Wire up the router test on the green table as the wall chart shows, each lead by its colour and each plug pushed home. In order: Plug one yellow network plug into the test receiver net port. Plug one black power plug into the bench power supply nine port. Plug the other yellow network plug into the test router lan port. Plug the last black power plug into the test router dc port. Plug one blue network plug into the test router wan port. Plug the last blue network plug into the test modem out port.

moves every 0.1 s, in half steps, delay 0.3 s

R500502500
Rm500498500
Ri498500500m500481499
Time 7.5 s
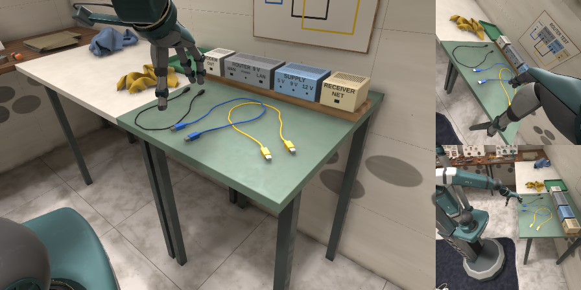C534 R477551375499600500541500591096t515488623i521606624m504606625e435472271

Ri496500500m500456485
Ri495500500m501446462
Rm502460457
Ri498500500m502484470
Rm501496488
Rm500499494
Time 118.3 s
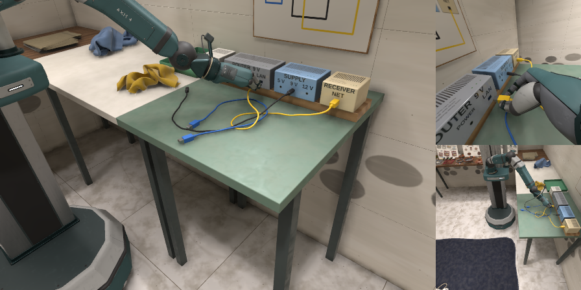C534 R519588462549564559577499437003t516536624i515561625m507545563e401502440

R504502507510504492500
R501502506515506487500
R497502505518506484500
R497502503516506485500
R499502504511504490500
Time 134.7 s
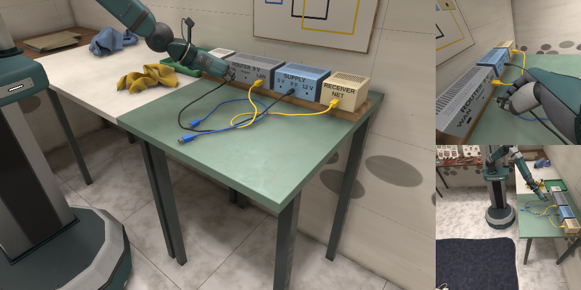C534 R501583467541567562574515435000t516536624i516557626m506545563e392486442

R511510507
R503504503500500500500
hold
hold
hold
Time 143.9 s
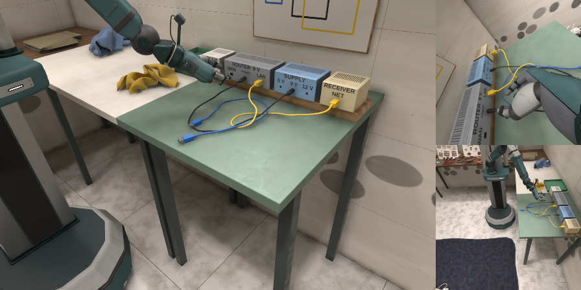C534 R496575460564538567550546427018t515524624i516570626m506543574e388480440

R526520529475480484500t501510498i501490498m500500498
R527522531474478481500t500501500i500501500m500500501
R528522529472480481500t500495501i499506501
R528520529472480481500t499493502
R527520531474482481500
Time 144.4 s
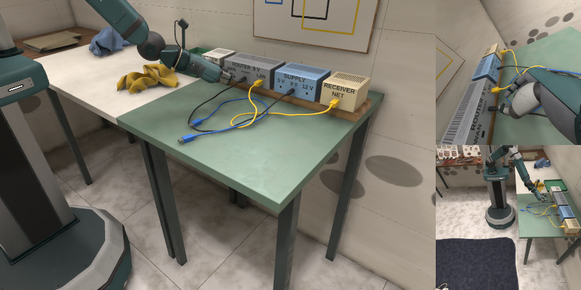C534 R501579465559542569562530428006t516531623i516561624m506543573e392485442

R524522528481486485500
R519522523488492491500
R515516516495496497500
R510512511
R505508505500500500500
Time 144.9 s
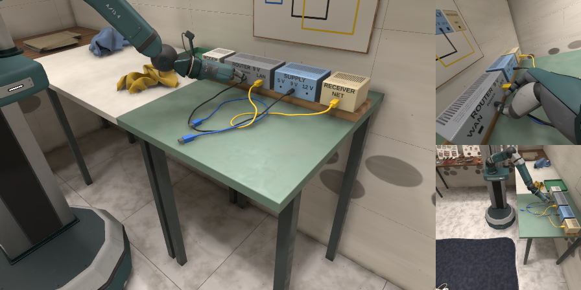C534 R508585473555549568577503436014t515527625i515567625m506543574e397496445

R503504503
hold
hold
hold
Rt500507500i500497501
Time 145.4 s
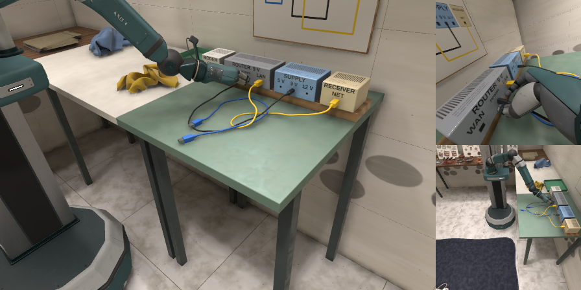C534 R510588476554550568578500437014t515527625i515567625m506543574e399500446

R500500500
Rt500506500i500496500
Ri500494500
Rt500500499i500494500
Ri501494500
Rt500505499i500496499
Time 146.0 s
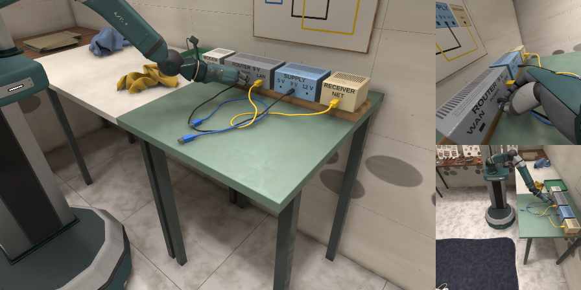C534 R510588476554550568578500437006t515532625i515563626m506543574e399500446

Rt501511498i501492497m500500498
Rt501513497i502490496m500500497
Rm500500497
Ri502490497m500500497
Ri501490497m500500497
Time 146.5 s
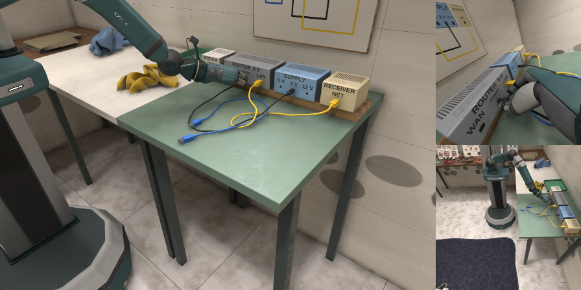C534 R510588476554550568578500437002t515534624i516559626m506544573e399500446

Rm500500497
hold
Rm500500497
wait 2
R500502500500500500500m500500497
hold
Rt501512496i502489496m500501498
Rt501514495i502487495m500501499
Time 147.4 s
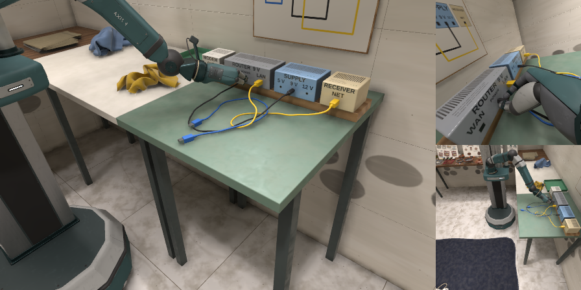C534 R510588476554550568578500437001t515535624i516558625m507544566e399500446

Rt501516494i502485494m500501499
Rt501518494i503483494
Rt502520492i504481492
R500502502t501520492i503482492
R503502505i501482492
R502502507
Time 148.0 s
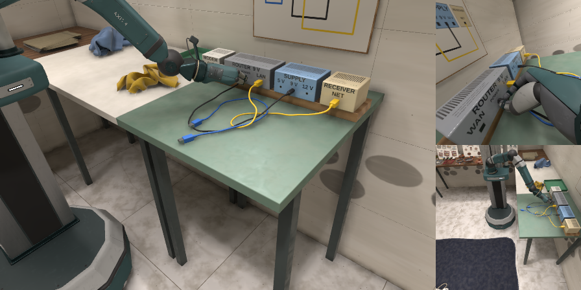C534 R510588476554550568578500437000t516537624i516556625m507545563e399500446

R502504507t501517493
R504504509500498500500
R505504512
hold
R505504512
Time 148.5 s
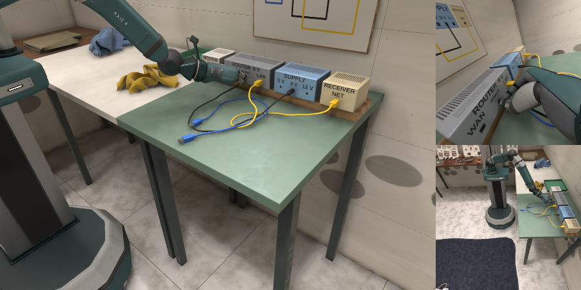C534 R511588476554550568578500437000t516540623i516555625m507545563e399501446

hold
hold
Rt502516494i504481491
hold
R505504512
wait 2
R502502507
R500502502500500500500
R498500500
hold
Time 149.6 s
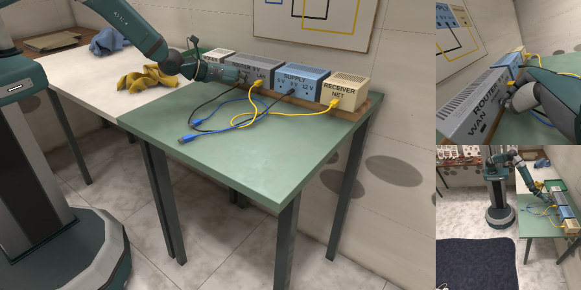C534 R511588476554550568578500438000t516540623i516556625m507545563e399501446

hold
R500502500500500500500
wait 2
R500500500t501512496i503485494
Rt500504498i501495498
R500500500t499499500i499501500
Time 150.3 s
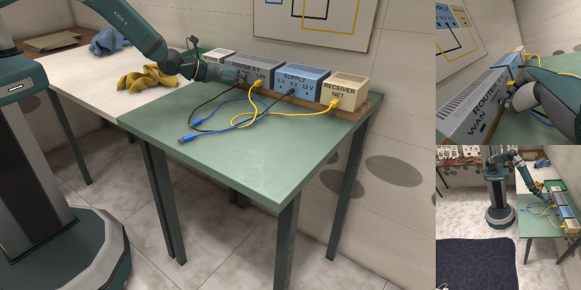C534 R510588476554550568578500437000t517540623i517555625m507545563e399500446

R500500502t500497500i499504500
R495502497502500499500t500496500i499506500
R490504491505502497500t499491500i499509500m500498503
R487504487505504495500t499491501i499509501m500499504
R489504487505504495500t499494501m500499507
R492502490i499501501
R495502495
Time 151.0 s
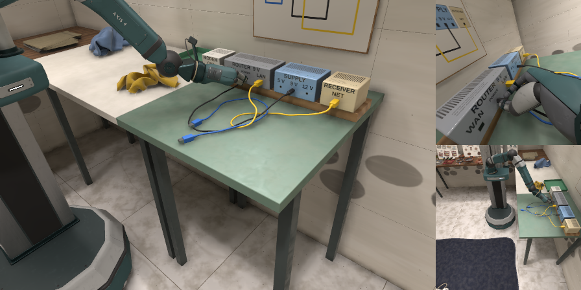C534 R510588475555549568578500437002t517536623i516560625m507545563e399500446

R497500497m500500502
Ri500499499m500500502
Rm500500502
Rm499500502
Rm499500502
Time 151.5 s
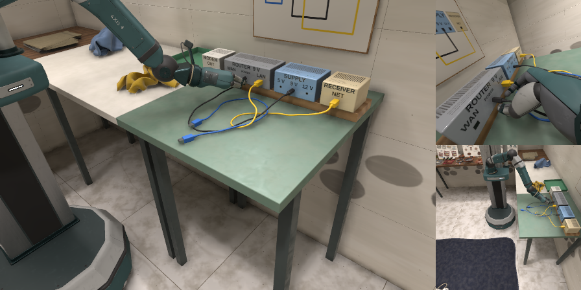C534 R507589473557546568576500435012t515528624i515567626m507543570e399500445

Rm500500502
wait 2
R500502500t499505500i500496500
R500504500
Rt500504500i500496500
Rt500504500i500496500
R500500498t500504500i500496500
Rt500504500i500496500
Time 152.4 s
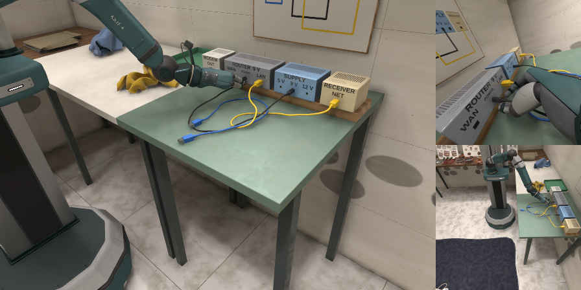C534 R508589473557546568576500436007t515532624i515564625m507543574e399500445

Rt500504500i500496500
Rt500504500i500495500
Rt500499500i501495500
Rt500501500i500497500
Rt501507498i501494498m500500499
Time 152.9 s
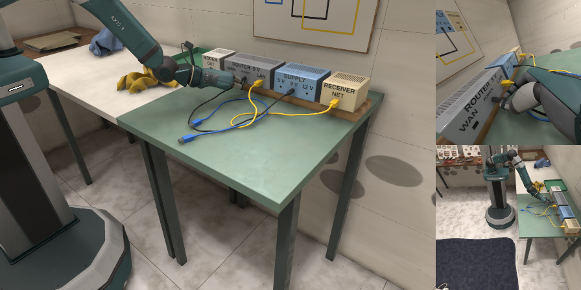C534 R508589473557546568576500435000t515537624i516558625m507543574e399500445

Rt501513496i502489496m500500497
Rt501516495i502486495
Rm500500497
Rm500500497
Rt501513496i502488496m500500497
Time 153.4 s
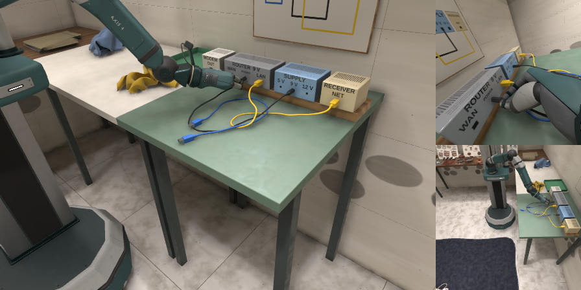C534 R508589473557546568576500435000t515538625i516555626m507543572e399500445

R501500502t500508498i501493498m500500497
R503500505m500500497
R504498507t501510497i502491497m500500497
R506498508t501511496i502489496m500500497
R508498510t502513496i502488496
R507500512500498498500t502514495i502486495m500501498
R507500514t503515495i503485494
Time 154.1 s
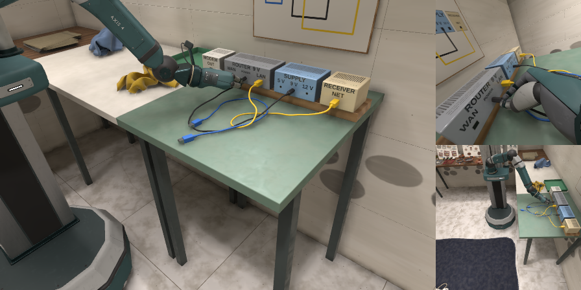C534 R508589473557546568576500435000t514539625i516556626m507543566e399500445

R509500514i503484494
Rm500501499
R508500516
hold
hold
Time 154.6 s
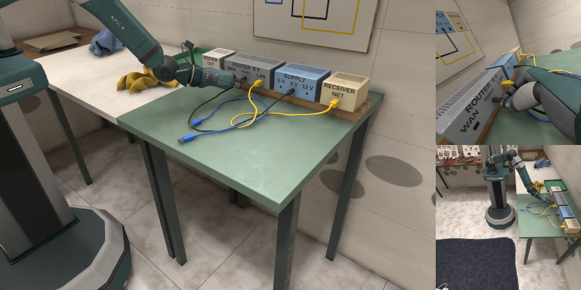C534 R508589473557545568576500436000t514539625i516556626m507545563e399500445

hold
hold
R510502517
R510502519
hold
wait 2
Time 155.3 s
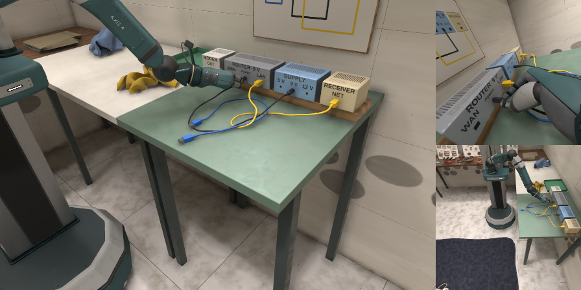C534 R508589473557545568577500436000t514539625i516556626m507545563e399500445

R507502514
R506502510
R502500507500500500500
R500500502
R500500502
R500500500
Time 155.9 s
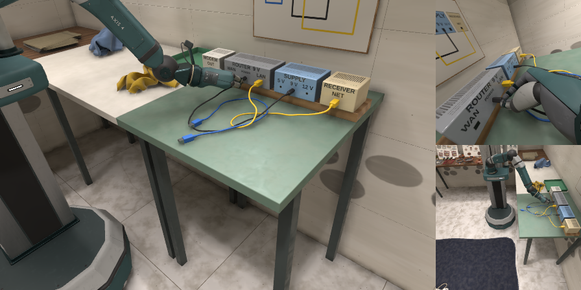C534 R508589473557545568576500436000t514539625i516556626m507545563e399500445

R500500500
R500500500500500500500t502513495i502487495
Rt501509497i501491497
Rt501508498i501492498m500499501
hold
Rm500499502
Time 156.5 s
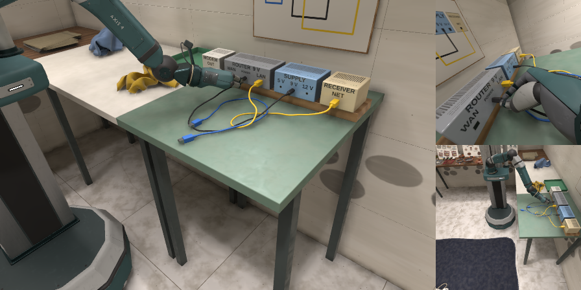C534 R508589473558545568576500435000t515539625i517555626m507545563e399500445

Rt501510497
R499500504
Rt500508498i500493498m500500501
R500500502t500499499i499501499m500500504
Rt500489499i499511499m500499507
Rt500487499i499513499m500498505
R494496492t500488499i499513499m500499504
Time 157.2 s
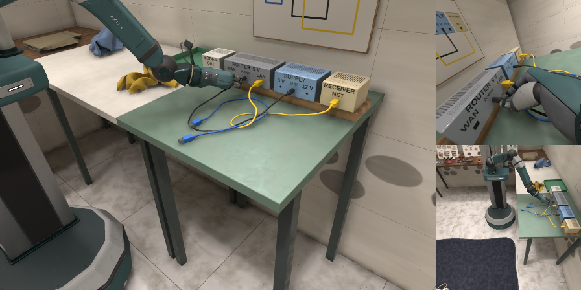C534 R507589473557545568576500435000t515538625i516556627m507544565e399500445

R481486477500502500500t500494500i499506500
R468468463500504500500i500502500m500501502
R457450455500506500500
R459442455500506500500i500499500
R466448463500506500500
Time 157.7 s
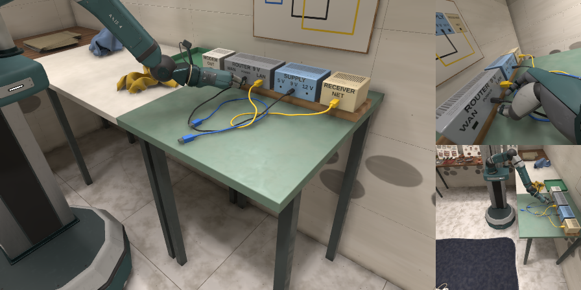C534 R506587471558545567576500435016t515525624i515570625m507542573e398498444

R476460473
R483474484500502500500
R492486490
R497494495
hold
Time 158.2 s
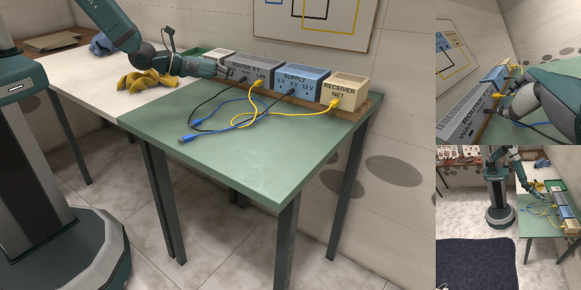C534 R497576461561545565573500431017t515524624i515569625m507543574e390483440

hold
hold
hold
B504500500
B516500500
B532500501
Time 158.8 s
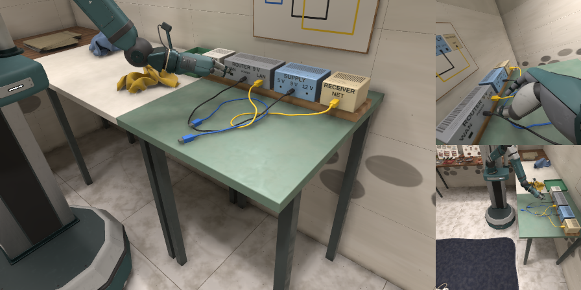C534 R496573459562545564572500431017t515524624i515569625m507543574e389481439

B546500502
B553500502
B553500502
B546500502
B534500501
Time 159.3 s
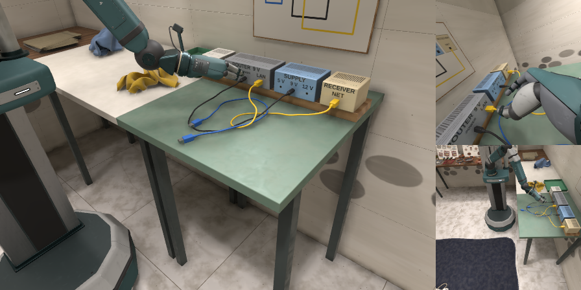C534 R506573450562545564572500431017t515524624i515569625m507543574e398481432

B517500501
hold
hold
hold
hold
